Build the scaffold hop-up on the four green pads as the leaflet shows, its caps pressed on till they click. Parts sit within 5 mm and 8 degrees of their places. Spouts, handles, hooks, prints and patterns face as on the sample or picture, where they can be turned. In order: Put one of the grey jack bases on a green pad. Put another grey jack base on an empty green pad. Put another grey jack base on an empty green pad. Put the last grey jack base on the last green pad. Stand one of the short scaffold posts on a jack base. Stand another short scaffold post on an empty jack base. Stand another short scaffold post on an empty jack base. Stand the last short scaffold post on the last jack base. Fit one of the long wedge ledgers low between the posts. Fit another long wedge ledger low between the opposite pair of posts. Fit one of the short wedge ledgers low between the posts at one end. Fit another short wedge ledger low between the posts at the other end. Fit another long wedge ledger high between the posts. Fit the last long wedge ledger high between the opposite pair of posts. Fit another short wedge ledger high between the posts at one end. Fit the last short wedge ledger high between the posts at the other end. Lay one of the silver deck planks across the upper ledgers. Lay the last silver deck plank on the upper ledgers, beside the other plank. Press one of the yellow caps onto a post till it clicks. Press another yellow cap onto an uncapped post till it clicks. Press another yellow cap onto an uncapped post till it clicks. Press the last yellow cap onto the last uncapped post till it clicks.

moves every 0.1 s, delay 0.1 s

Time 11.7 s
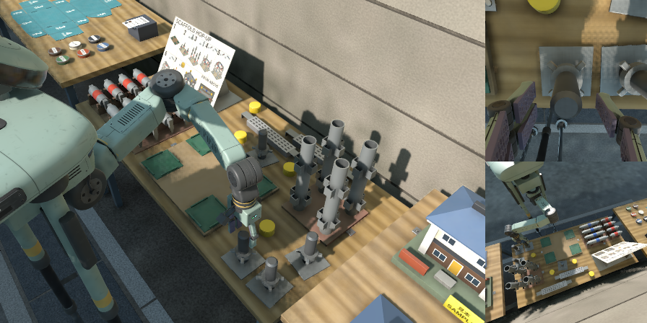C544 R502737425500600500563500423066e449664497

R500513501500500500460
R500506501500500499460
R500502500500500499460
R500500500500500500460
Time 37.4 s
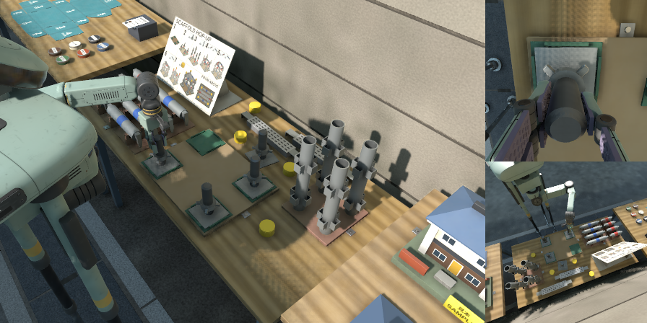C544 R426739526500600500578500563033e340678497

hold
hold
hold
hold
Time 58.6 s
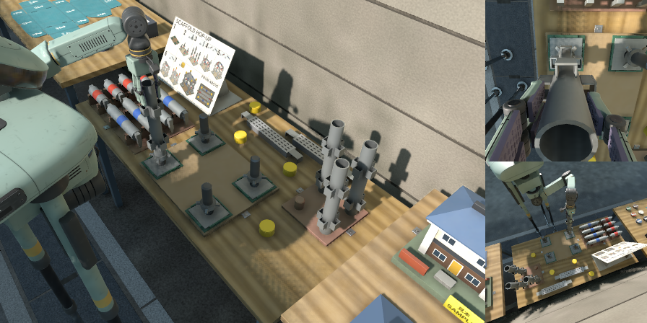C544 R426687526502600497578500563050e345653494

hold
hold
hold
hold
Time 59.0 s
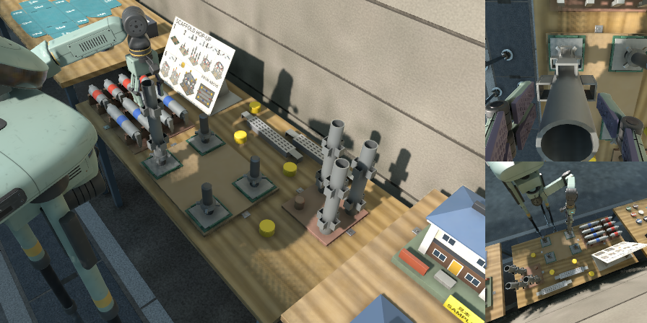C544 R426687526502600497578500563068e345653494

hold
hold
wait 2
R500501500
hold
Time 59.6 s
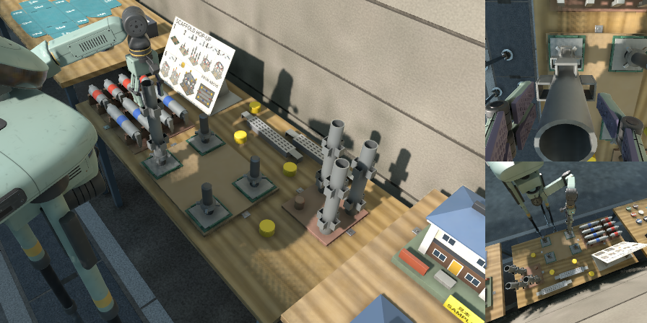C544 R426687526502600497578500563068e346653494

hold
hold
R500492500
R500482500
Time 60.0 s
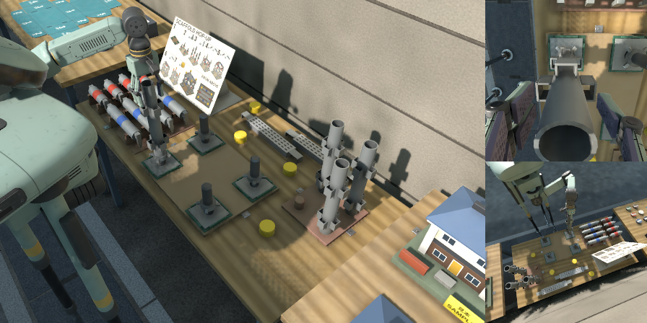C544 R426687526502600497578500563068e345653494

R500472501
R499466501
R500465501
R501468501500500500504
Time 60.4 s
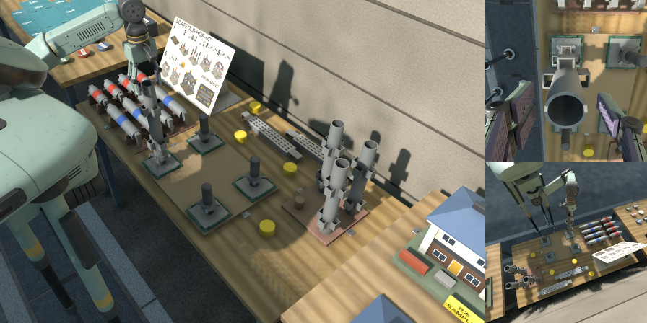C544 R426674526502600497578500563068e348648493

R502476501
R503483501
R502491501
hold
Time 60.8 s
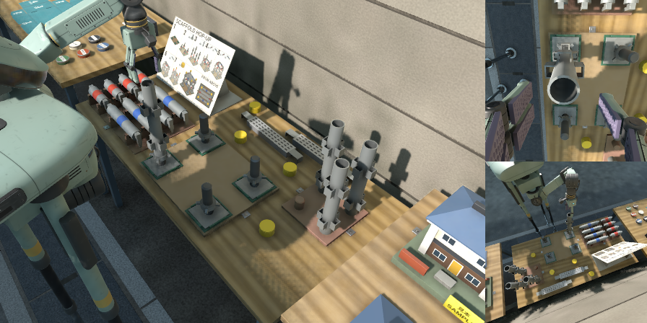C544 R427665527502600497578500563072e352643493

hold
R500500500
hold
B501496500
B504490500
B507482500
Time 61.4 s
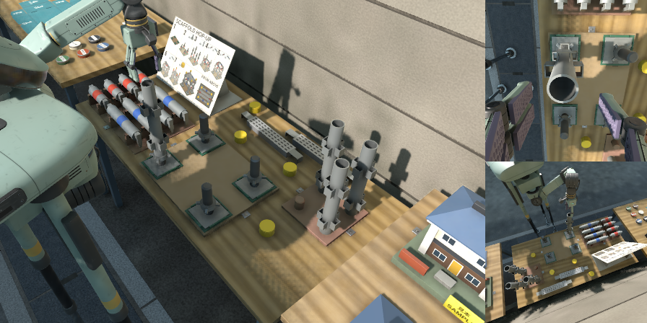C544 R427664527502600497578500563072e353642493

B510475500
B512469500
B514465500
B515462501
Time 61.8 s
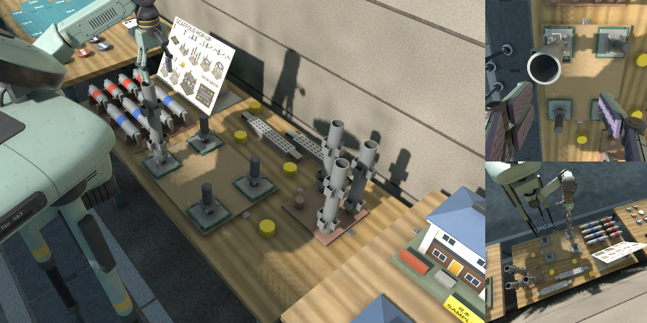C544 R438664525502600497578500563072e363642491

B515461501
B515462500
B515463500
B514465500
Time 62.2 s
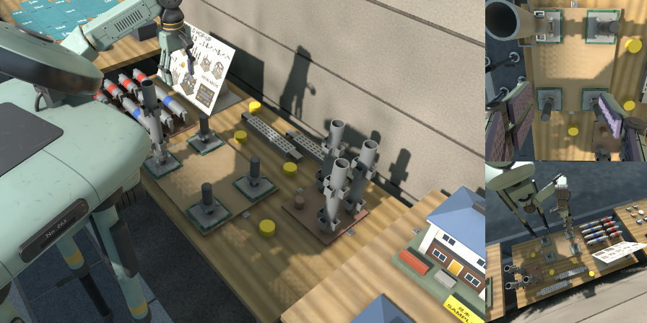C544 R455664521502600497577500563072e381642487

B512469500
B509476500
B506483501
B504490500
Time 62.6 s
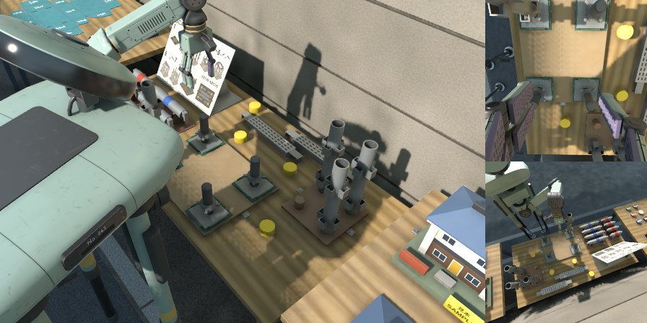C544 R470664518502600497577500563072e395642484

hold
hold
hold
hold
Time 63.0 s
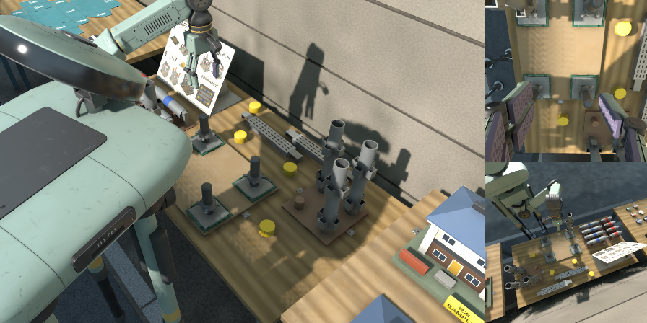C544 R472664518502600497577500563072e398642484

hold
hold
hold
R511499498
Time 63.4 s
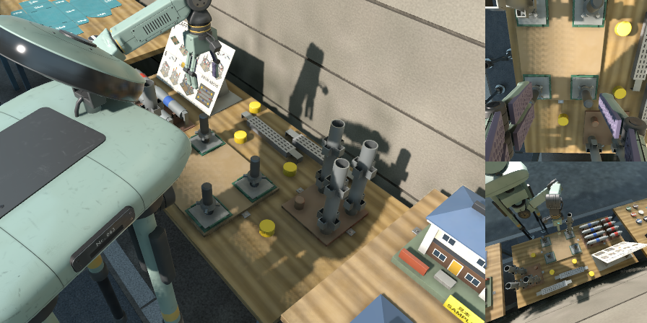C544 R472664518502600497577500563072e397642484

R524498495500499500500
R539498492
R548498490
R554498488501501500500
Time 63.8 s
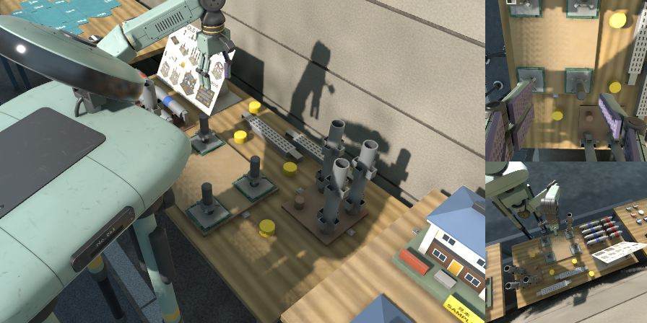C544 R484664515502600497577501564072e404640486

R555500488
R553502488501500500500
R554503486501500500500
R554505486e547504511
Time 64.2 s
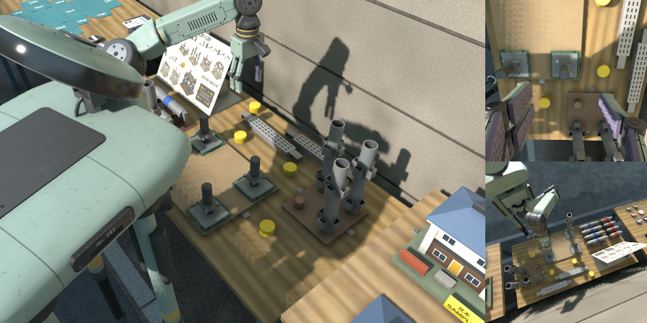C544 R508664510501600498577501564072e423636491

R553507486e548508510
R554509486501501500500
R553509486
R553508485
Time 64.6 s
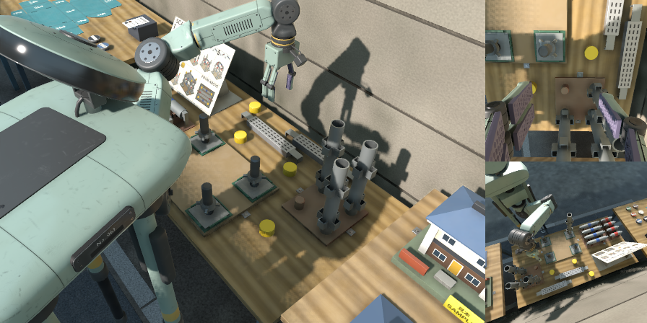C544 R531667504500600499578501563072e444637494

R553509487
R553511488
R553513489501500500500
R551517491
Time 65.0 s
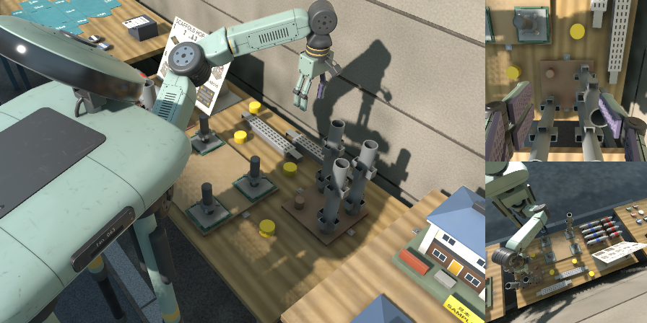C544 R554671498500600499578501563072e466639492

R546519492502501499500
R536518495
R525514497
R513508500
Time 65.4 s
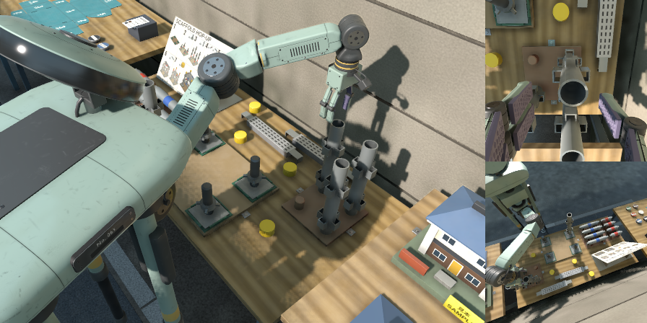C544 R572678495499600500578500562072e485643485

hold
hold
hold
R500508500500499500500
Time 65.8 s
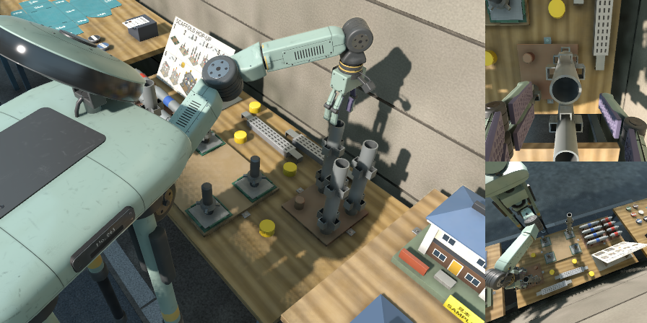C544 R574680495500600501578500562072e488645484

R500517500
R500527500
R499531500
R500531500
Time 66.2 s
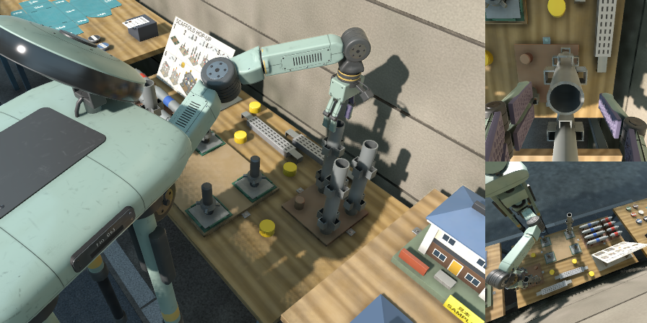C544 R574688495500600501578500563072e487647487

R500529500
R500524500
R500517500499500500460
R500510500499500500460
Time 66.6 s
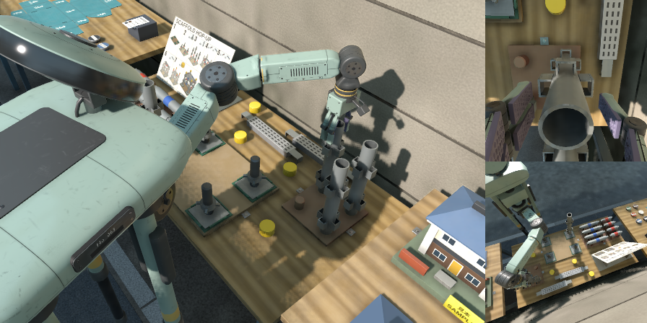C544 R574700495500600500578500563072e485653490

R500505500500500500460
R500502500500500500460
R500500500500500500460
R500500501500500500460
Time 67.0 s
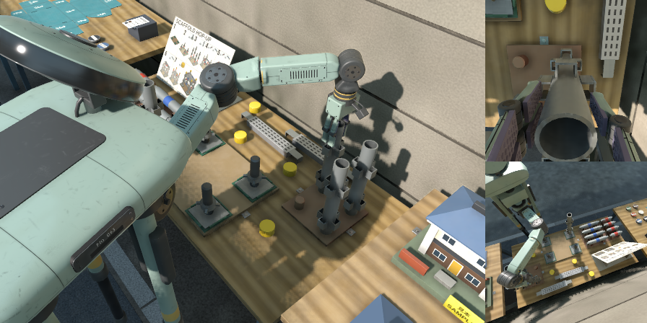C544 R574702495500600500578500563049e485654491

R500500500500500500460
R500500500500499500490
R499500500500499500490
R500500500500500500490
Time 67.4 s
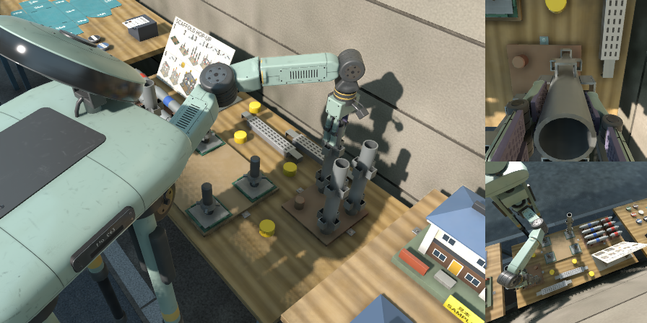C544 R574702495500600500577500563041e485654491

hold
R500500500
R500498500
R500488500
R499477500
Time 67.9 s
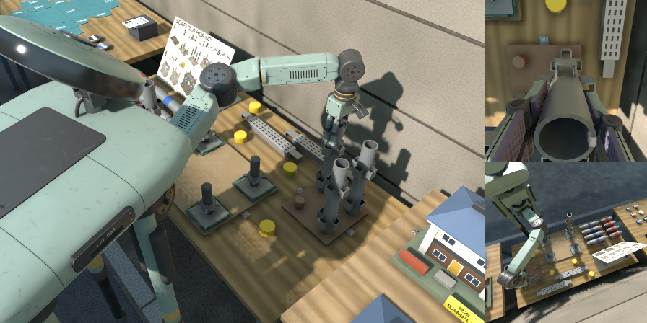C544 R574702495500600500578500563041e485654491

R499465499
R497459500
R490464505
R480473511
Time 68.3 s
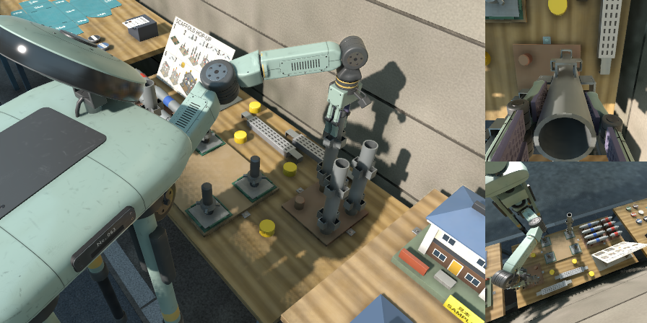C544 R573690495499600499578501563041e486649488

R467475517
R458474521
R456475523
R455477523
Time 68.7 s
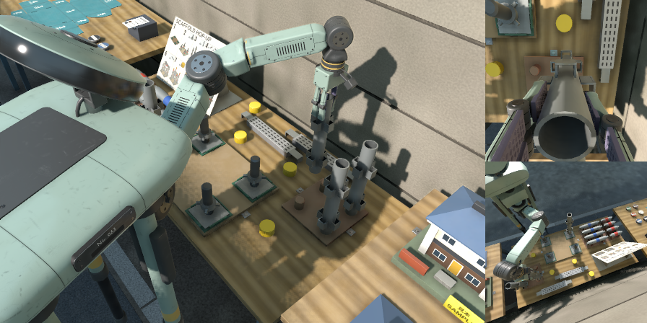C544 R561680502500600500578500563041e474644491

R454478524
R454478525
R454481526
R454483527
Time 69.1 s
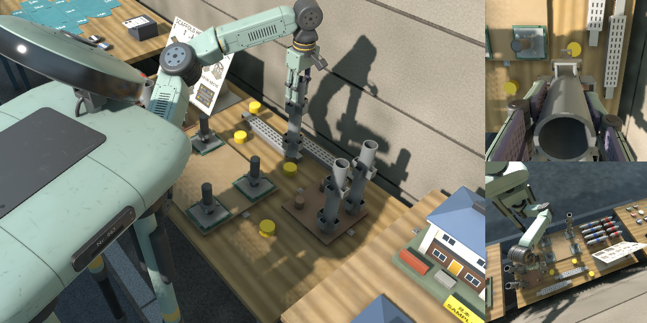C544 R541672512500600500578500563041e458640495

R453484527
R453485527e466495499
R453486527e467496497
R453487527e470498497
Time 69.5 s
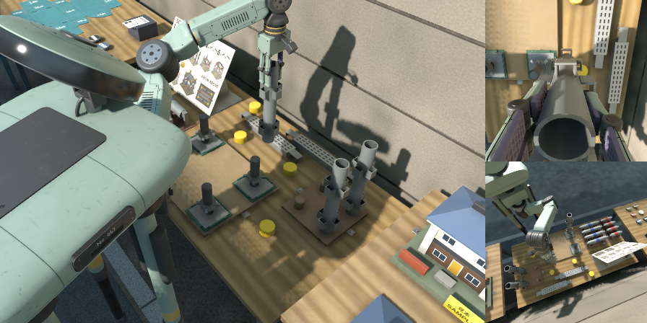C544 R521666524500600500578500563041e442639496

R454487527e473499496
R453487527e474499495
R454488526e477500495
R453489526e478501495
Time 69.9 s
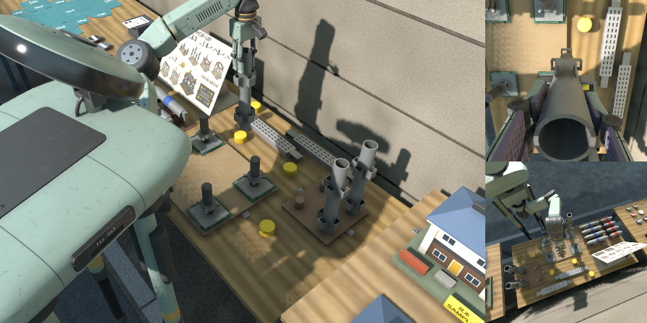C544 R501662536500600500578500563041e430638494

R452491527e481500495
R453492528e483500494
R455495527e486500495
R458500525e488502497
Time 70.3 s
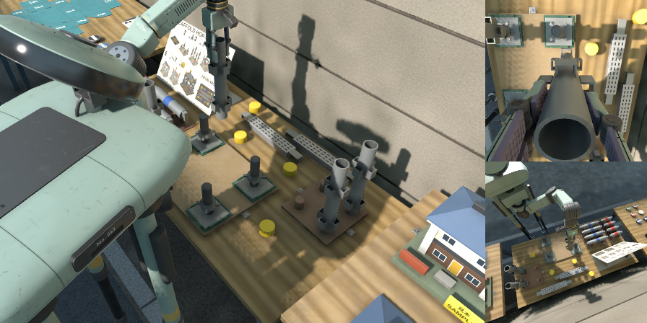C544 R480659548500600499578500563041e421639493

R468504519e490504498
R478506513e492506500
R491503506e496503499
R498499501e499500499
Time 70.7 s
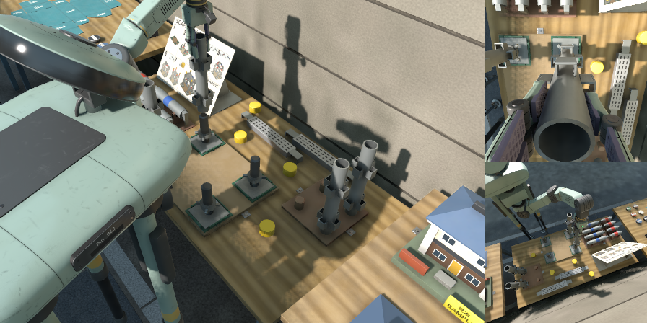C544 R466662557500600500578500563041e416641492

Re500498499
hold
hold
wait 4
R500499499498501499500
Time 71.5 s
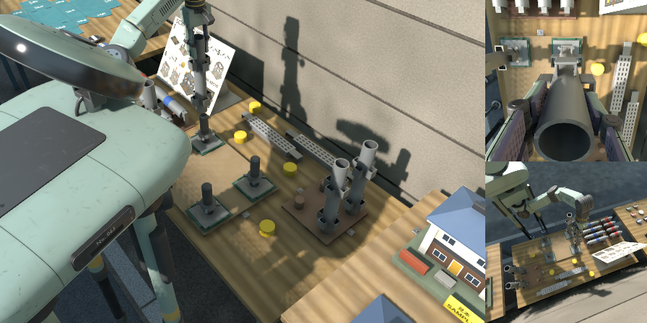C544 R465663557500600500578500563041e416641492

R499503500496501497500
R499507500
R500508500
R500508499
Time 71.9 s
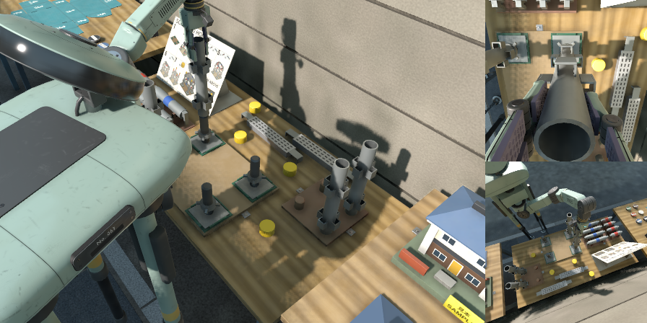C544 R465666557503600496578500562041e416643493

R500508499
R500513500
R499518500
R499521499
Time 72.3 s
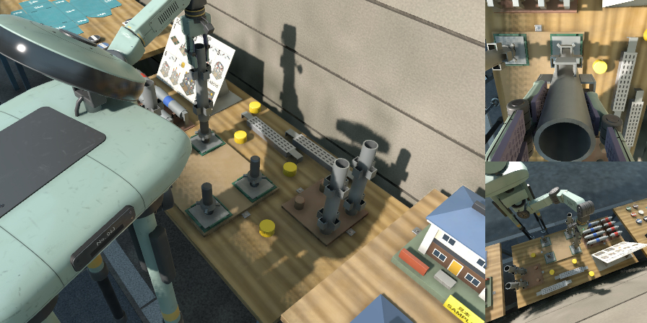C544 R465672557502600496578500562041e413646494

R500522499
R500519499
R500515499
R500511499
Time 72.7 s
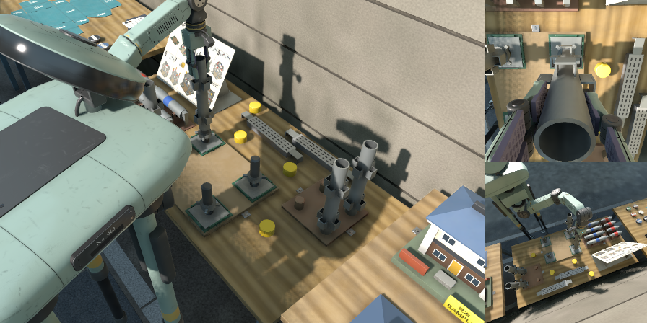C544 R465683557503600496578500562041e408651494

R500507500
R500502500
hold
R499498499
hold
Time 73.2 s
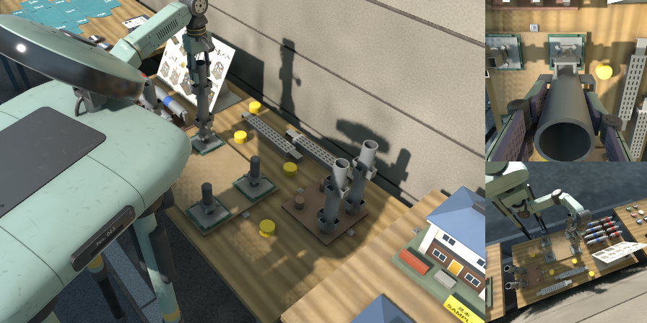C544 R465686557503600496578500562041e407654495

R500501499499500500527
hold
R500500500
hold
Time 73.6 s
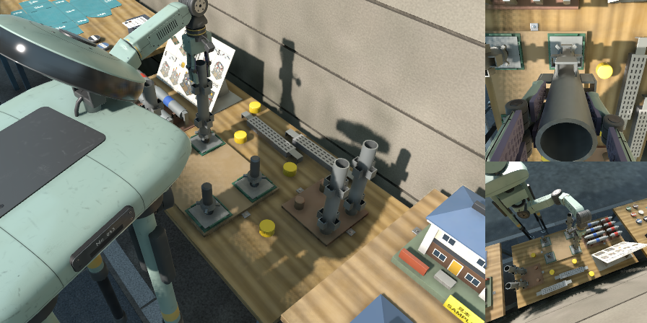C544 R465686557503600496578500562046e407654495

hold
hold
hold
hold
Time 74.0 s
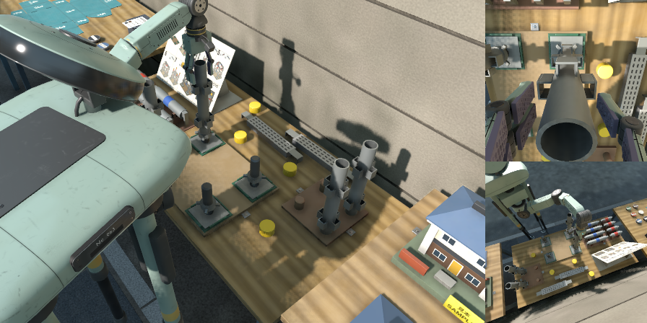C544 R465686557503600495578501562068e407654495

hold
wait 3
R499500501
hold
R500500500
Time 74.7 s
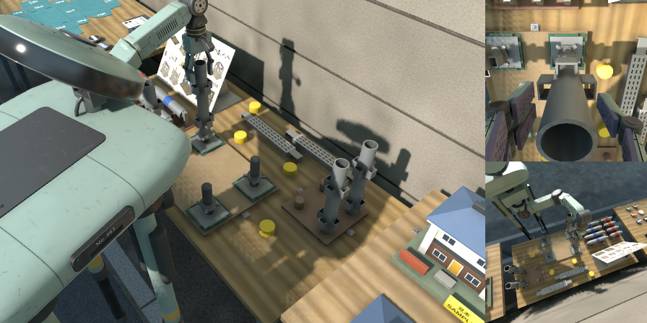C544 R465686557503600495578501562068e407654495

hold
R500498500
R500489500
R500479501
R500468501
